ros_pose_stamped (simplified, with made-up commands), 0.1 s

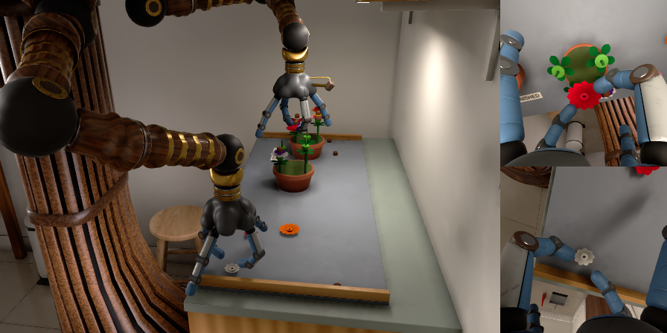R 441 -329 877, -1 0 -100, 90 -43 -1, 43, tips 0 -31 162, 146 0 157, 0 31 163, -146 0 158. L 564 146 1052, 0 0 -100, 49 -87 0, 44, tips 0 34 164, 121 0 175, 0 -30 163, -121 0 175. Base. Camera 631 -1174 1511, -15 90 -41, 99 15 -3
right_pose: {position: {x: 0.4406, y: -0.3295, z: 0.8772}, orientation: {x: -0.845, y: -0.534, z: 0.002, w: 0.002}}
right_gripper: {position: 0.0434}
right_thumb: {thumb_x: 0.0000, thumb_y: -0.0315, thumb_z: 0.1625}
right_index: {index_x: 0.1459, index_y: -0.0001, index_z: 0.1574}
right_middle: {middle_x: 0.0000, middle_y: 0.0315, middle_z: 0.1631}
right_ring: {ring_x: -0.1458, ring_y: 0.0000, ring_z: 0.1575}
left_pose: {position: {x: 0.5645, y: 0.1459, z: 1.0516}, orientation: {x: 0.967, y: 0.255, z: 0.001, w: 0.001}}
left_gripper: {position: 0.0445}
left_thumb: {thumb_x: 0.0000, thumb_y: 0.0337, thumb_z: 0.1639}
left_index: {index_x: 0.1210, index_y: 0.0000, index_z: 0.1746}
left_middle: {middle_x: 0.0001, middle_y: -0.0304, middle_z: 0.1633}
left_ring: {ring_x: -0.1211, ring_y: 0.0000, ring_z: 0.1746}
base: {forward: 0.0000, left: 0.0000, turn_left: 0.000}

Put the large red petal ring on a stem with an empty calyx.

right_pose: {position: {x: 0.4410, y: -0.3295, z: 0.8772}, orientation: {x: -0.845, y: -0.534, z: 0.002, w: 0.002}}
right_gripper: {position: 0.0435}
right_thumb: {thumb_x: 0.0000, thumb_y: -0.0316, thumb_z: 0.1625}
right_index: {index_x: 0.1458, index_y: -0.0001, index_z: 0.1575}
right_middle: {middle_x: 0.0000, middle_y: 0.0316, middle_z: 0.1630}
right_ring: {ring_x: -0.1453, ring_y: 0.0000, ring_z: 0.1579}
left_pose: {position: {x: 0.5353, y: 0.1749, z: 1.0321}, orientation: {x: 0.956, y: 0.293, z: 0.001, w: 0.001}}
left_gripper: {position: 0.0298}
left_thumb: {thumb_x: 0.0000, thumb_y: 0.0297, thumb_z: 0.1610}
left_index: {index_x: 0.1209, index_y: 0.0000, index_z: 0.1746}
left_middle: {middle_x: 0.0001, middle_y: -0.0257, middle_z: 0.1608}
left_ring: {ring_x: -0.1207, ring_y: 0.0000, ring_z: 0.1748}
base: {forward: 0.0000, left: -0.0001, turn_left: 0.000}
